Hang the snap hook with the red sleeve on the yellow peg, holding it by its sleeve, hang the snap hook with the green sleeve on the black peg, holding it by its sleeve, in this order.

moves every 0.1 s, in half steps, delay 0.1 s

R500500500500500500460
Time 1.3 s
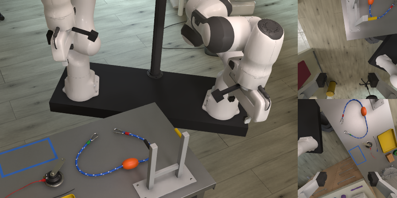C542 R446695507510600498495498400080e448672623 L580702455492600499467498594080e567690565

R504504501497492497460
R509512502494480491460 L500500500
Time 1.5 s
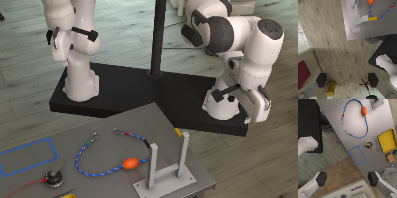C542 R446696507510599498496498400080e448672623 L580702455492600499467498594080e567690565

R517528502487462487500
R527544502477442483500
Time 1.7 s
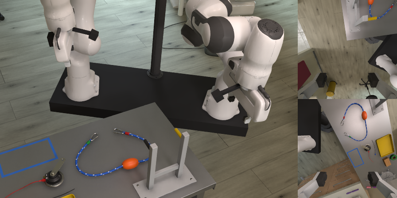C542 R447697507514599496507495400074e448672624 L580702455492600499467498594080e567690565

R538558505471428482473
R545570506464422488500
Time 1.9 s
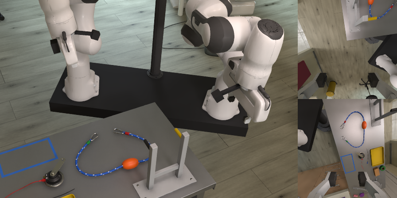C542 R451703507523597491531484406040e448672628 L580702455492600499467498594080e567690565

R547578507459420493500
R549580509458422498500
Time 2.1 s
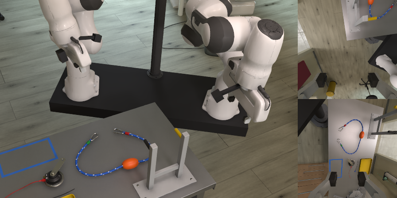C542 R456711507530594486557470424040e448673633 L580702455492600499467498594080e567690565

R549582509460424503500
R551586508461424507500
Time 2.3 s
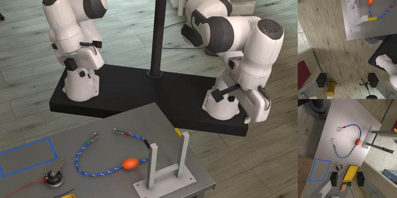C542 R461720508535592481577460450036e446674638 L580702455492600499467498594080e567690565

R551588508461426509500
R551590508461428509500
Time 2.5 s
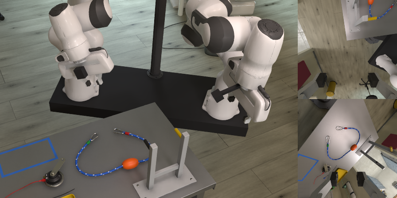C542 R467730509539590479589457482036e444674639 L580702455492600499467498594080e567690565

R553590508463430511500e486494485
R551592506464430513500
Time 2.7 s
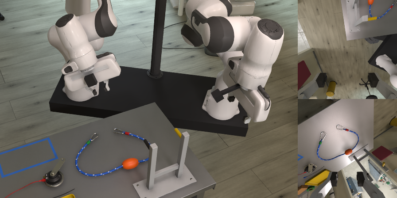C542 R473740510542588477591460513036e441673639 L580702455492600499467498594080e567690565

R551594508464430513500
R551596508466432514500
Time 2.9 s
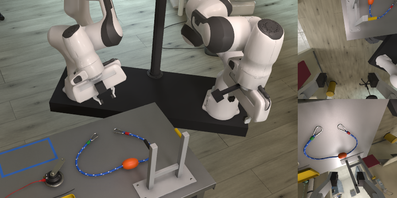C542 R478750511544587477585469543036e440672636 L580702455492600499467498594080e567690565

R551596506470434513500
R548594505472436513500
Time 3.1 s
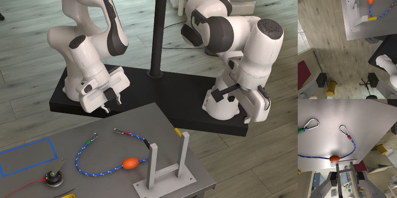C542 R484760511545587478571480567036e438671630 L580702455492600499467498594080e567690565

R538584503478446511500
R531570503484456510500
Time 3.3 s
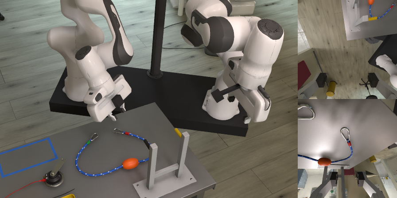C542 R488768512545587480558489581036e438670621 L580702455492600499467498594080e567690565

R523552501489468507500
R513534501495480503500
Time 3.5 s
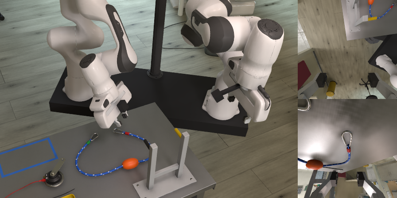C542 R492778512545588483540498592036e440671614 L580702455492600499467498594080e567690565

R504518501496492501500
R502508500498498500500
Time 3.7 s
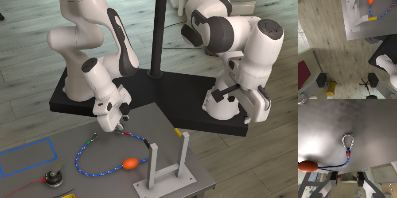C542 R493780512545588484535499594036e440671610 L580702455492600499467498594080e567690565

hold
hold
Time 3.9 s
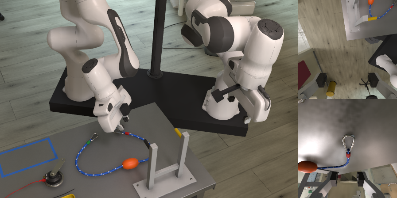C542 R493781512545588484534500594036e441671609 L580702455492600499467498594080e567690565

R500502500
R506512499
R512524497
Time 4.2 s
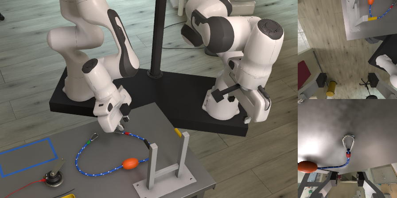C542 R493781512545588484534500594036e441671609 L580702455492600499467498594080e567690565

R514536497
R516542496
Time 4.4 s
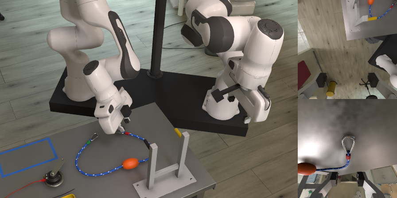C542 R494783512545588484534500594036e442672606 L580702455492600499467498594080e567690565

R514538497
R510530498502500500464
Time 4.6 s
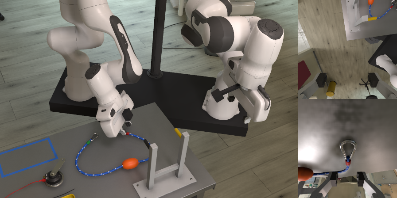C542 R496789511545588484534500594036e443673602 L580702455492600499467498594080e567690565

R506520499
R504514499
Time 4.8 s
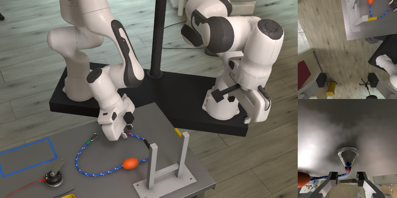C542 R497792511545588484534500594036e444674598 L580702455492600499467498594080e567690565

hold
hold
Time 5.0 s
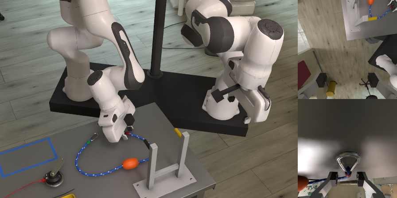C542 R497793511545588485534499594036e445674596 L580702455492600499467498594080e567690565

R500500500
hold
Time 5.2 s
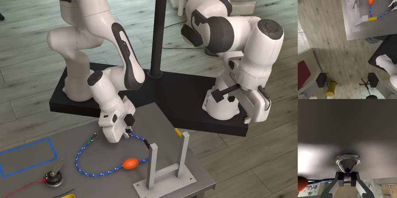C542 R498794511545588484534499594011e445674596 L580702455492600499467498594080e567690565

hold
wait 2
R500484500496496501500
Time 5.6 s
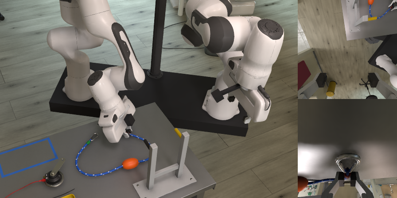C542 R498794511545588484534499594010e445674596 L580702455492600499467498594080e567690565

R502466500492490502500
R508446498483474506500
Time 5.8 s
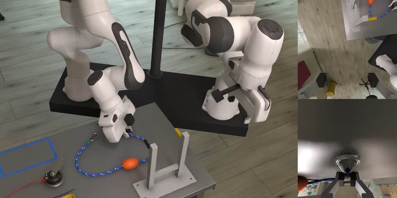C542 R497793511545588484533500595010e444674597 L580702455492600499467498594080e567690565

R515434492469456509500
R522428491454438515500
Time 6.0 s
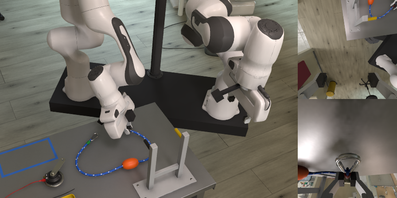C542 R498789511545588483528504596010e443673602 L580702455492600499467498594080e567690565

R530432489443426522500
R534444486439422527500
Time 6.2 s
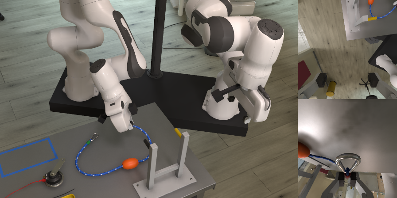C542 R501779509545587478499525597010e442672607 L580702455492600499467498594080e567690565

R533452484439422531500
R535460483441422537500
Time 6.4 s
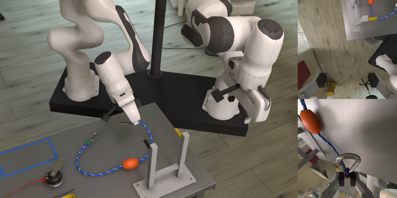C542 R503774508543586473475540588010e442671610 L580702455492600499467498594080e567690565

R537462483442422540500
R541468482445420544500
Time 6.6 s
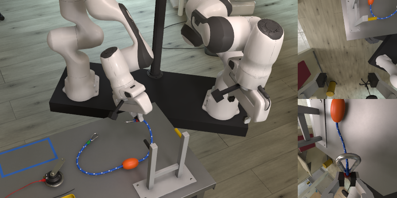C542 R508767506541584465437554556010e442671611 L580702455492600499467498594080e567690565

R542470480447422547500
R547472472452426548500
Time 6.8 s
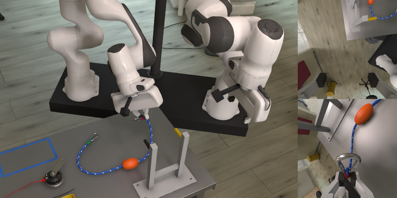C542 R513764504538583459415549521010e443671610 L580702455492600499467498594080e567690565

R551472465455428545500
R551478455466442537500
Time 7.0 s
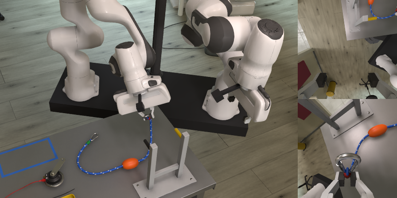C542 R518760501534582454406531486010e444672607 L580702455492600499467498594080e567690565

R548484452476458528500
R538490452486474518500
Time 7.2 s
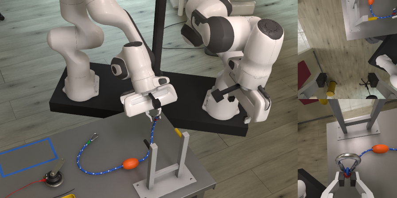C542 R523758496532581450409512461010e445673602 L580702455492600499467498594080e567690565

R527494459494488508500
R516498474
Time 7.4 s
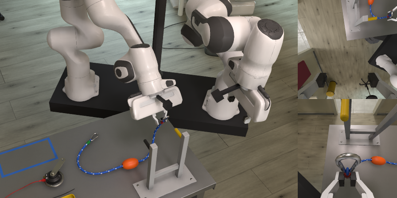C542 R528756491531580449413501450010e446674597 L580702455492600499467498594080e567690565

R509498488500500498500
R503498495
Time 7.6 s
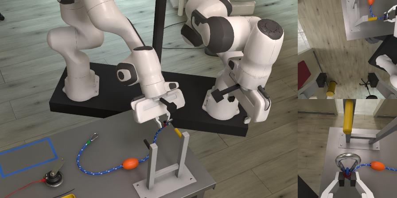C542 R530756488531580449414500448010e446675593 L580702455492600499467498594080e567690565

hold
hold
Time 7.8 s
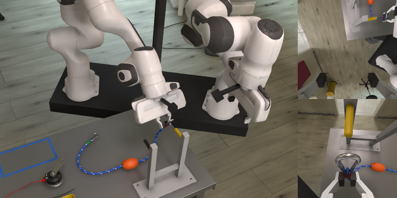C542 R530756487531580449415500448010e446676593 L580702455492600499467498594080e567690565

hold
R505506497500506500500
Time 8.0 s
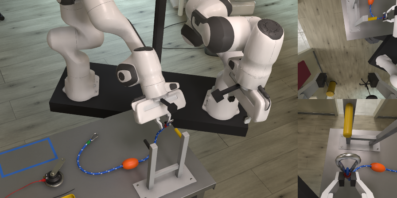C542 R530756487531580449414500448010e446676593 L580702455492600499467498594080e567690565

R512510489498512500500
R514510482499510502500
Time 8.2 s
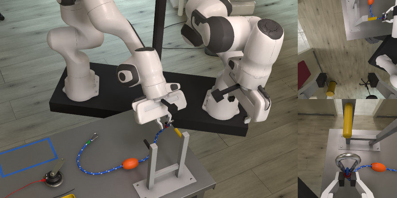C542 R531756487530580448413501450010e447676592 L580702455492600499467498594080e567690565

R512506481500506500500
R510504483500504500500
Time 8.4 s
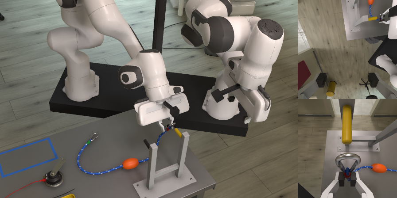C542 R532758485527580446411499454010e448677590 L580702455492600499467498594080e567690565

R508502484500502500500
R508500484
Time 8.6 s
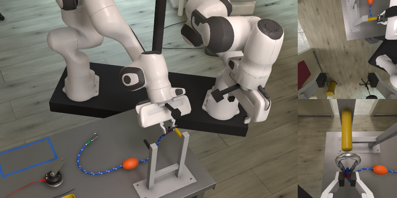C542 R534758483526580446410499455010e449678588 L580702455492600499467498594080e567690565

R507500484
R507500484
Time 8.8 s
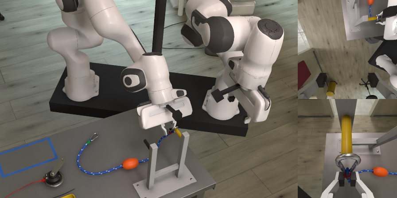C542 R534758481526580446410500456010e449679586 L580702455492600499467498594080e567690565

R508498484
R510502481
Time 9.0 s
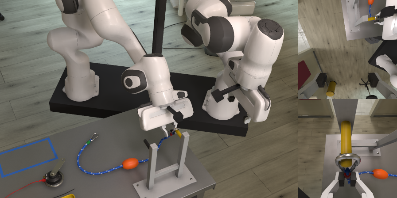C542 R535758479526580446410500456010e450680584 L580702455492600499467498594080e567690565

R511502479
R508502484
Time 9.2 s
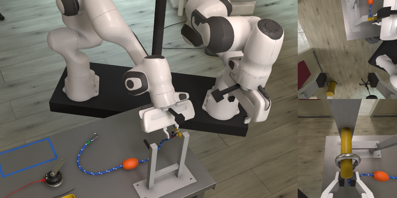C542 R537758476526580446410499456010e450681583 L580702455492600499467498594080e567690565

R505502488
R503502493
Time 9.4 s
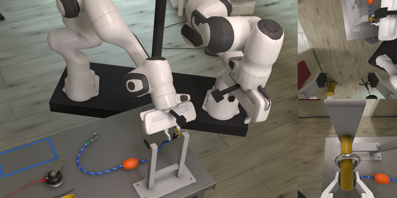C542 R538758475526580446410499455010e451682581 L580702455492600499467498594080e567690565

hold
hold
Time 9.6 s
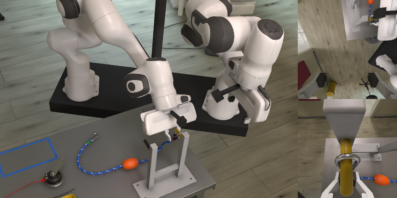C542 R538758474527580446410500455010e451682580 L580702455492600499467498594080e567690565

R500502500500500500525
hold
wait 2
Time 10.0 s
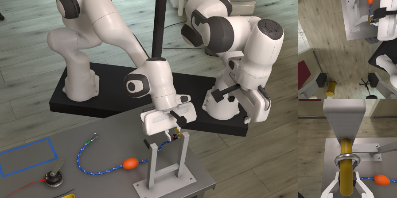C542 R538758474527580446410499455010e451682580 L580702455492600499467498594080e567690565

hold
hold
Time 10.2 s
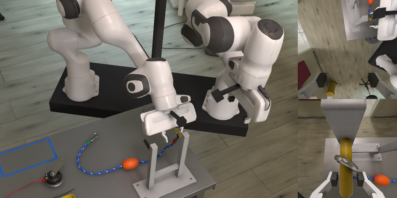C542 R538759474526580446410499455035e451682580 L580702455492600499467498594080e567690565

hold
hold
R492500516501502498500
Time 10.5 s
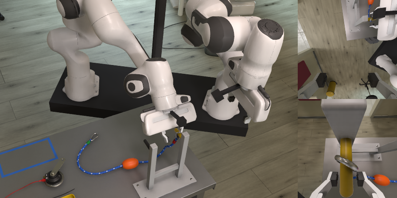C542 R538759474526580446410499455035e451682580 L580702455492600499467498594080e567690565

R482500535503506495500
R471498552507520488500
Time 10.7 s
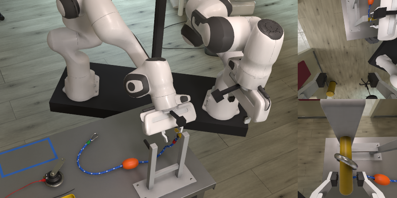C542 R537759475527580446410500456035e451681581 L580702455492600499467498594080e567690565

R461500563513536478500
R454502564521556466500
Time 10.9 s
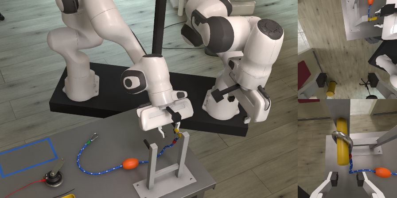C542 R534759481527580446407505462035e449679586 L580702455492600499467498594080e567690565

R448504558525574457500
R447506543526582453500
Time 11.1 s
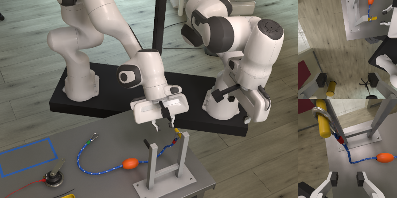C542 R529759489526580446403520483035e447676593 L580702455492600499467498594080e567690565

R447506535526584453500
R445506527526586453500
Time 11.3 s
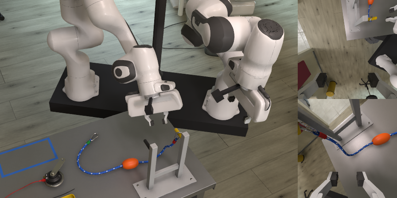C542 R523759494524581446409538516035e445673599 L580702455492600499467498594080e567690565

R443506520524588453500
R440508514520590456500
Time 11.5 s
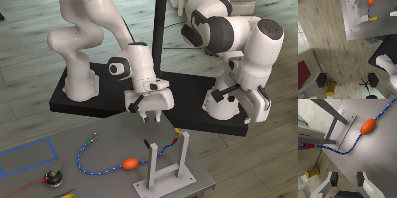C542 R519760497522581446422548540035e443672604 L580702455492600499467498594080e567690565

R437510513519590457500
R436510509515590458500
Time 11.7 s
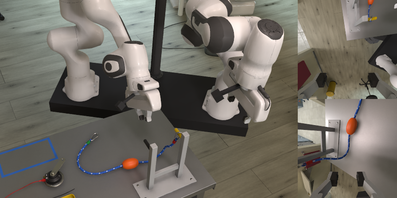C542 R510761499517582446460556572035e441671608 L580702455492600499467498594080e567690565

R435512505513590458500
R435516503511590458500
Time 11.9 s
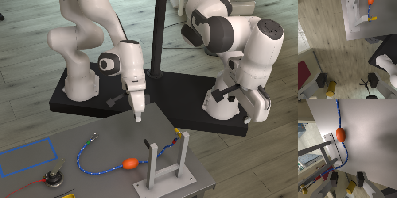C542 R505761500514583445488556582035e440671612 L580702455492600499467498594080e567690565

R433518503509590461500
R431520502507590461500e511500520
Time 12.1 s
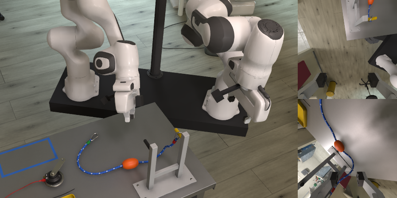C542 R498763501508583445527551581035e440671614 L580702455492600499467498594080e567690565

R430524498503590462500
R427530497502590465500
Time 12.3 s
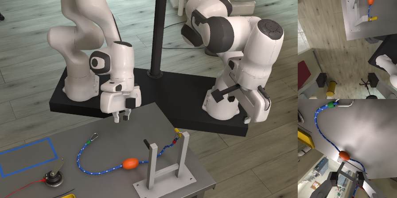C542 R488766501500584446569539561035e441671617 L580702455492600499467498594080e567690565

R427532495500590467500
R427536495499588469500
